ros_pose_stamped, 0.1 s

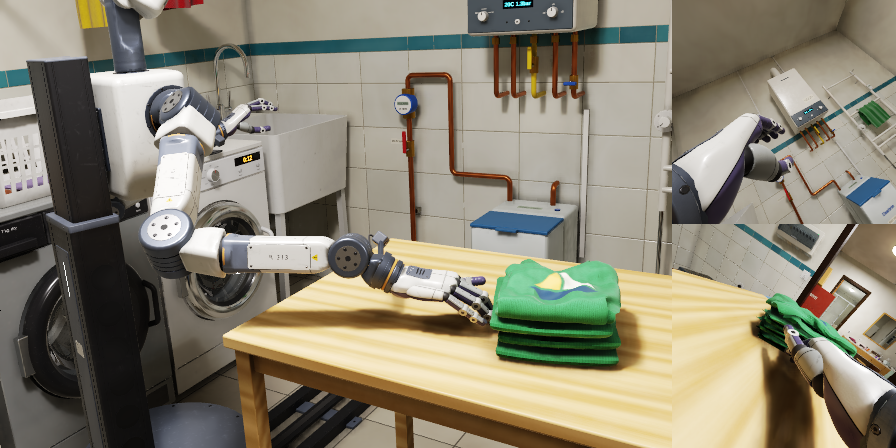R 225 -823 795, 32 -30 -90, 48 -77 43, 0, tips 55 104 74, 21 108 123, 4 100 125, -13 107 123, -32 99 105. L 533 209 1011, 90 -12 -41, -41 6 -91, 45, tips 15 -40 124, 21 -100 126, 4 -100 125, -13 -100 122, -28 -100 105. Base. Camera -602 -1578 1314, 58 76 -28, 78 -62 -7
right_pose: {position: {x: 0.2245, y: -0.8231, z: 0.7952}, orientation: {x: 0.932, y: 0.283, z: 0.115, w: 0.194}}
right_gripper: {position: 0.0000}
right_thumb: {thumb_x: 0.0553, thumb_y: 0.1037, thumb_z: 0.0742}
right_index: {index_x: 0.0214, index_y: 0.1078, index_z: 0.1234}
right_middle: {middle_x: 0.0039, middle_y: 0.1000, middle_z: 0.1250}
right_ring: {ring_x: -0.0133, ring_y: 0.1074, ring_z: 0.1228}
right_little: {little_x: -0.0322, little_y: 0.0993, little_z: 0.1052}
left_pose: {position: {x: 0.5330, y: 0.2093, z: 1.0109}, orientation: {x: -0.551, y: 0.633, z: -0.409, w: 0.358}}
left_gripper: {position: 0.0453}
left_thumb: {thumb_x: 0.0149, thumb_y: -0.0396, thumb_z: 0.1238}
left_index: {index_x: 0.0209, index_y: -0.0998, index_z: 0.1256}
left_middle: {middle_x: 0.0038, middle_y: -0.0999, middle_z: 0.1253}
left_ring: {ring_x: -0.0128, ring_y: -0.1002, ring_z: 0.1215}
left_little: {little_x: -0.0279, little_y: -0.0998, little_z: 0.1047}
base: {forward: 0.0000, left: 0.0000, turn_left: 0.000}

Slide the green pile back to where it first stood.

right_pose: {position: {x: 0.2284, y: -0.8285, z: 0.7951}, orientation: {x: 0.935, y: 0.278, z: 0.114, w: 0.191}}
right_thumb: {thumb_x: 0.0550, thumb_y: 0.1036, thumb_z: 0.0741}
right_index: {index_x: 0.0213, index_y: 0.1094, index_z: 0.1226}
right_middle: {middle_x: 0.0039, middle_y: 0.0998, middle_z: 0.1250}
right_ring: {ring_x: -0.0133, ring_y: 0.1094, ring_z: 0.1218}
right_little: {little_x: -0.0321, little_y: 0.0995, little_z: 0.1048}
left_pose: {position: {x: 0.5332, y: 0.2090, z: 1.0109}, orientation: {x: -0.551, y: 0.633, z: -0.409, w: 0.358}}
left_thumb: {thumb_x: 0.0147, thumb_y: -0.0394, thumb_z: 0.1238}
left_index: {index_x: 0.0208, index_y: -0.0999, index_z: 0.1256}
left_middle: {middle_x: 0.0039, middle_y: -0.0994, middle_z: 0.1252}
left_ring: {ring_x: -0.0128, ring_y: -0.0997, ring_z: 0.1223}
